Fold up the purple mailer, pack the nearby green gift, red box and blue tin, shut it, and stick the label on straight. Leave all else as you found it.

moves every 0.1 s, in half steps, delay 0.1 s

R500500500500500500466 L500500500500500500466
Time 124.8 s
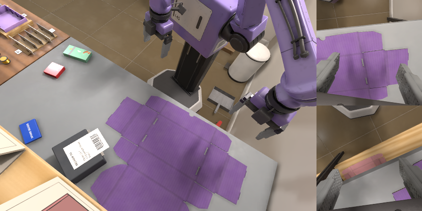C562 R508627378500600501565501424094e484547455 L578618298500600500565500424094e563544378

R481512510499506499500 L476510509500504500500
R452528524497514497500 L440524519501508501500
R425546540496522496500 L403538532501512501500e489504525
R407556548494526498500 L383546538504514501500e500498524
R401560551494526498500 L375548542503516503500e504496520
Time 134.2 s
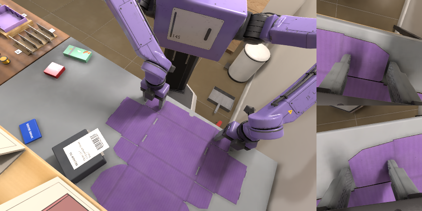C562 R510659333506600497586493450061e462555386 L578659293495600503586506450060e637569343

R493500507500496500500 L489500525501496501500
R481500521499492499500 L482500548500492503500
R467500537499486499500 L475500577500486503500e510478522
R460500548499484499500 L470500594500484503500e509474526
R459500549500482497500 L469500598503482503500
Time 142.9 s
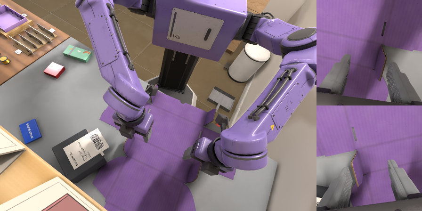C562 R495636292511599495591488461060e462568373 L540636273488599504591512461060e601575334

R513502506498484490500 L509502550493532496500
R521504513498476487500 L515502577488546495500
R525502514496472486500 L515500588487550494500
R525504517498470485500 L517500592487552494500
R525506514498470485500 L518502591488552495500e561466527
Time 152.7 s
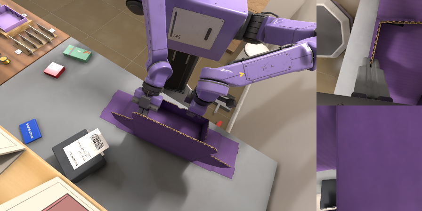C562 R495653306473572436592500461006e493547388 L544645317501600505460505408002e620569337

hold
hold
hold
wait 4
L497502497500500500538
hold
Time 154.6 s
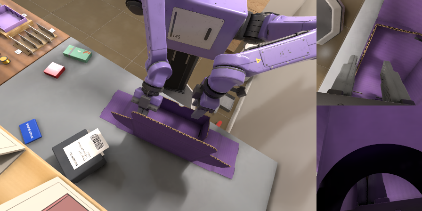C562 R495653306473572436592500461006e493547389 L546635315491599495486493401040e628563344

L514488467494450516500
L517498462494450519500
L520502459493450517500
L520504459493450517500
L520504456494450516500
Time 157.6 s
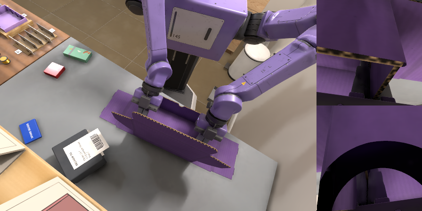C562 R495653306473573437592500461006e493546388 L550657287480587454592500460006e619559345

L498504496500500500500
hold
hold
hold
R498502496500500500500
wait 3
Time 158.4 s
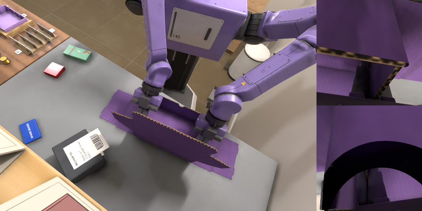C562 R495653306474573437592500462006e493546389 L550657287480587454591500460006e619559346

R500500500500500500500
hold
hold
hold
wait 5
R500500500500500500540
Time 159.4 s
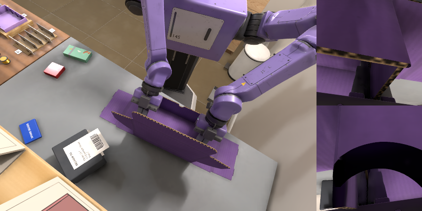C562 R495653306474573437592500462006e492546389 L550656287479587454591500460006e619559346

R500500500500500500540
R500500500500500500540
R500500500500500500523
hold
hold
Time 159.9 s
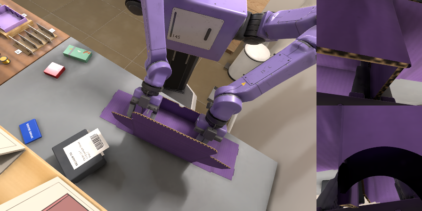C562 R494653306474573437592500462070e492546389 L550656287479587454591500460006e619559346

hold
R500498497501502499500
R505482507508502497500
R516450530518504492500e458474548
R529418558526502488500e415468572
R537398578533502487500e380472581
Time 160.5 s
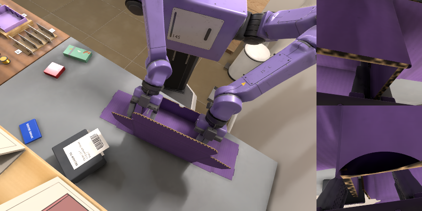C562 R495649308474576441592500460070e488543394 L550656286479586454591500460006e619559346

R518408582537500485500e350496567
R466438572539500483500e337520551
R414472558539500483500e335542541 L500504500501500501500
R375496547539500483500e348552542 L500504500503500503500
R367516545540500485500e368560538 L500504500503500505500
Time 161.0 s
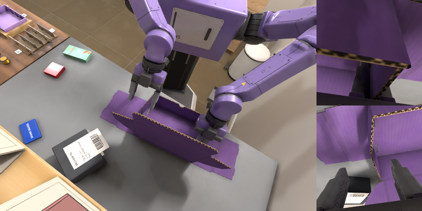C562 R492635322482590460592500460070e459546406 L550656287479586454591500460006e619559346

R370540545539500486500e388562530 L501504499505500507500
R377562546539502486500e406564519 L501504499505500507500
R381576547539502486500e418564511 L501504499503500505500
R381582547539502486500e430564507
R383584548537502485500e438564504 L499504499
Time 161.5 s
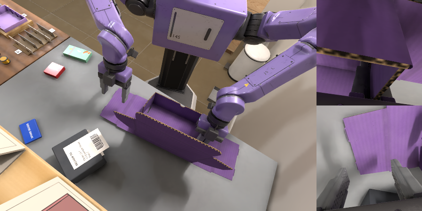C562 R468643330492598484592501460070e439558410 L550656286476586456591504460006e622560345

R399582542532502488500e452556497
R436572527e468542488
R478558510
R511536494
R523518489501500501500
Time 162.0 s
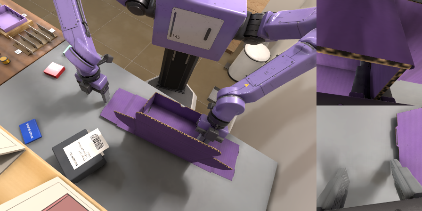C562 R453657336499600500591501459070e433566408 L550656286476586455591504460006e622559345

hold
hold
hold
hold
hold
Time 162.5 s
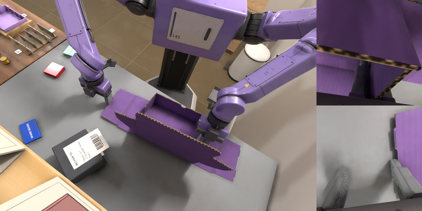C562 R455659335498600501591502459069e434565406 L550657286477586455592504460006e621559345

R507498495497500492500 L496504502500502500500
R510494495493500483500 L496504502500502497500
R514482493487500472500 L496504502498502496500
R519468490482500463500 L495504503498502496500
R529454485479500457500 L496504502498500496500
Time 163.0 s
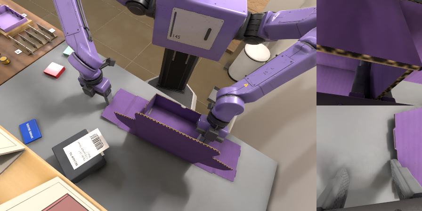C562 R456658335506600498591494459069e431568411 L551657286478587455591502460006e620559345

R544446480479500455500e459552552 L496504502
R567454469482500457500e472542523
R584470462485498463500
R579506465495498485500
R558530474502498504500
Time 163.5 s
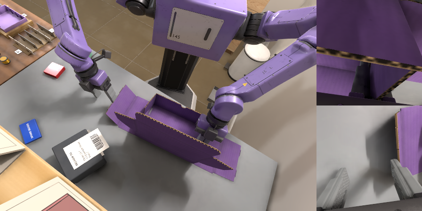C562 R467650330532594486585465462069e426575414 L550657286479587455591501459007e620559346

R539514483503500508500
R532480485499500499500
R544448480493500486500
R562438472489500479500
R583444461484500485500e515486484
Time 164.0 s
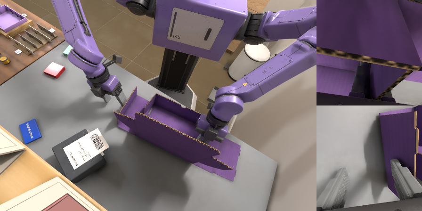C562 R475648327533593485585464462069e429571410 L550657286479587454591501460006e620559346

R598456453477500496500e529472470
R610470445471500509500e551452454
R614484440469500518500
R600500444469502529500
R579516453473504537500
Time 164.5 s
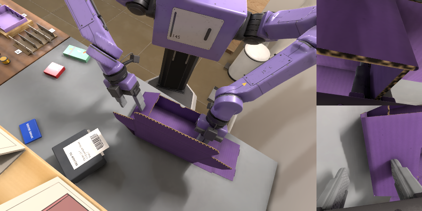C562 R494641317532590470586459468070e440562401 L550656286479586454591501459006e619559346

R547534464477508544500
R518546473483510546500
R492552485487512548500
R471552493492516546500
R460550494493518547500e656472478
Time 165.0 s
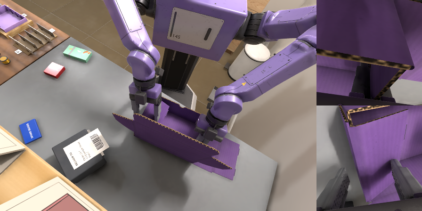C562 R502647311504590457592481467070e469547393 L550657286479586454592500460006e619558346

R460546494493520544500e653488478
R470534492494514534500e618498481
Re574502488
R493508496499504510500
R496502499
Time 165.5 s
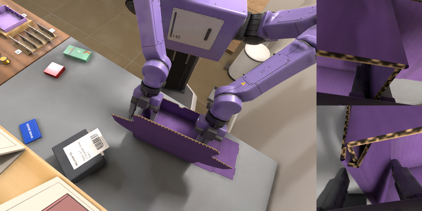C562 R496654310479587454591501459070e489546390 L550657286480586454592500460006e619558346

hold
hold
hold
R486496498498506511460 L499510501
R474490499497512521460e537500501 L499514501
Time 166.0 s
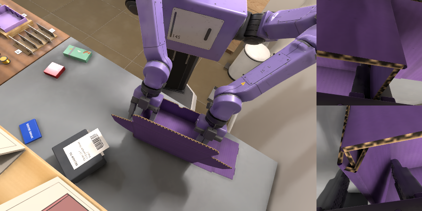C562 R496654310478587455591501458070e490546390 L550657286480586454592500460006e619558346

R466488502499514526461e531500501
R465488509503512521500e507500501 L504514498
R469494508e497500500
R473498506502506510500e499500501
Re503500500
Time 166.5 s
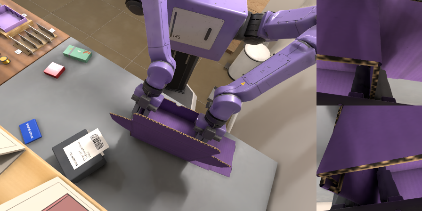C562 R493652311467584457588511453028e492546390 L549657287478587455591502459007e619559345

hold
hold
hold
R486498501
R486500501
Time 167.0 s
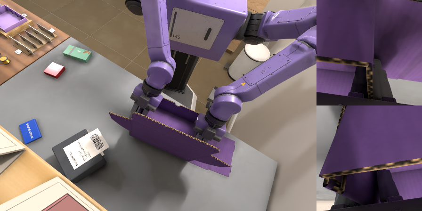C562 R492652311465583457587512453027e492546390 L549657287478587455591502459008e619559345

R486512501
R486526501
R487536502e520514483
R489540501e514516478
R496532499499502501500e502514480
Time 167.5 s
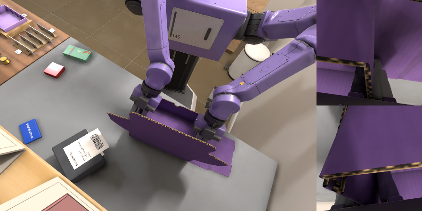C562 R491655311466583456588512453028e493547388 L549657287481587454592499460008e617558346

R501528496500500497500e495512482
R514524491497496492500e492508488
R525516484493492486500e493504496
R530504481492490485500e493500502 L505506494
R531494480491490486500e498496506 L505502494
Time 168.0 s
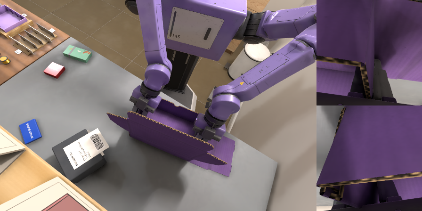C562 R493656310472584454590506456026e487547387 L549657287480587454592500460008e618559345

R524492481
L501502496
hold
hold
hold
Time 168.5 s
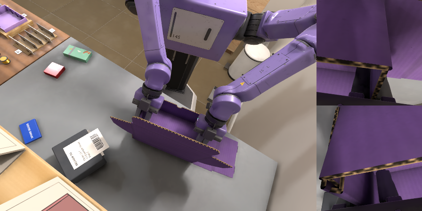C562 R497655308478584451591500459026e488547388 L550657286481586454592499460006e618558346

L500502500
R497500497
R478492494504502511500 L500506500
R460486491507502519500 L500512500
R451482495510504522500
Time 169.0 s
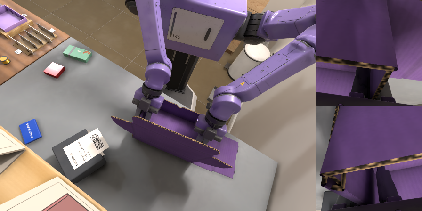C562 R495654308475584451591503459026e488547388 L550657286480586454592499460006e618558346

R459486501508506518500
R466492505 L501512499
hold
hold
hold
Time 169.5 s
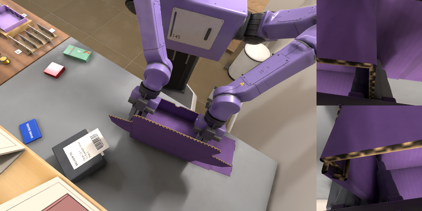C562 R491652308468583455590512458028e487547388 L549657287480587455592501460007e618559345

hold
R484516500
R484528500
R484538500e519516479
R487540499e520516478
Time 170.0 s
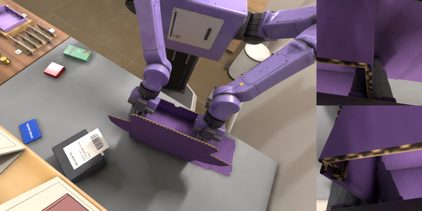C562 R490654308468583454590511458027e488547387 L549657287482587455592499461008e617558345

R493534499501502501500e513514482
R499530499501500499500e506512484
R509522492499496492500
R519514487496492486500
R527502484492488485500 L504504496
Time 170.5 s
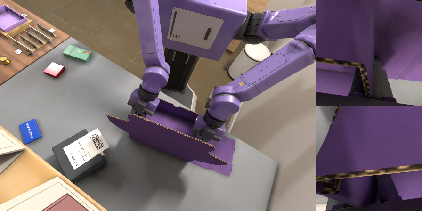C562 R492656307474585453591506460026e486548386 L549657287482587455592499460008e617559345

R529492483491488486500 L504500496
R525490484
L501500496
hold
hold
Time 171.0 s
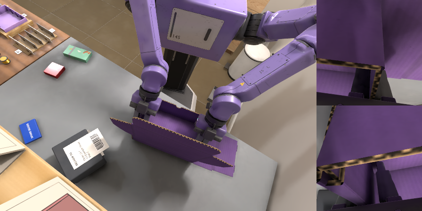C562 R495655305480584450593501464026e485548387 L550657287481587454592499460007e618558346

hold
hold
R499502499499500499474 L499500499500502503540
R499502499 L499500499500502503540
L500500500500502503540
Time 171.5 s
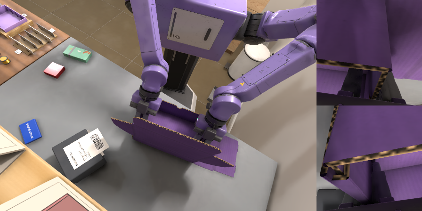C562 R495655305480584449593500464013e485548387 L550657286481587454592499460046e618558346

R500502500500500500500 L500500500500500503523
hold
L499500499500500500500
L500494500
L500484500
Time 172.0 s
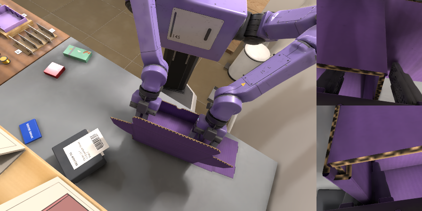C562 R495655305480584449593500464013e485548387 L550657286480587454592500460069e619558346

L505458510504500498500
L512426529511498496500e546484527
L523400544518498492500e562482539
L530388553523498489500e565482541
L549404535526498488500
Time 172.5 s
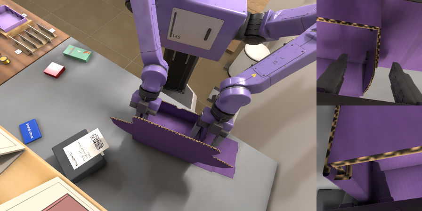C562 R495655305480584449593500464013e485548387 L553644291483590460592500461069e627556351

L576438498528498487500
L603472462528498487500
R500502497498500496500 L620496440528498487500e554542484
R500500497498500493500 L624516436526498488500
R499500499497500492500 L621540439526498488500
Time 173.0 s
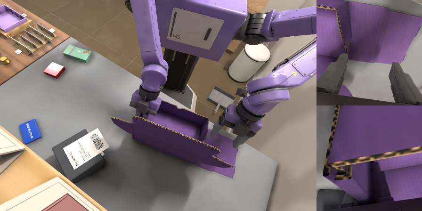C562 R495655305481584449593499464013e485547387 L571636287491597476592500462069e638560352

R497500500497500492500 L617562446526496488500
L613574448526496488500e513552464
L613580450525496487500e508554461
L612580449525498487500e503558460
L592576459521498489500
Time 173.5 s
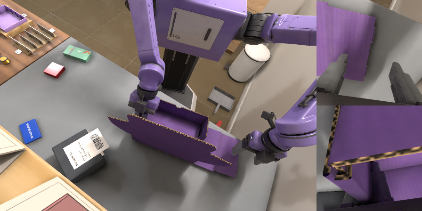C562 R495655305484584448593495464013e484547388 L593649276498600493593499463069e641570345

L557568475
L517552493
R500502500 L486532507501500499500
L475514510
hold
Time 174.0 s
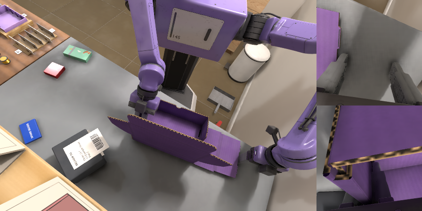C562 R495655305484584448593496464013e484547388 L598659274501600499593498464069e639575341

hold
hold
hold
R505502497500500500500 L490498502503500508500
R505502497501500501500 L489494504507500517500
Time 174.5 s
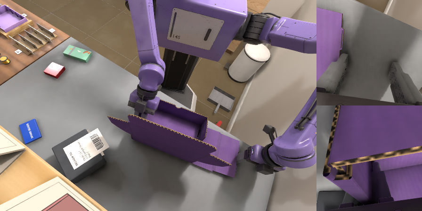C562 R494655305483584448593497464013e484547388 L597659274502600499593498464068e639574341

R505502497502500504500 L483482507512500529500
R508502497502500504500 L478468507515500537500
L468454512515500543500
L456448517517500544500
L432454525517500544500e524522503
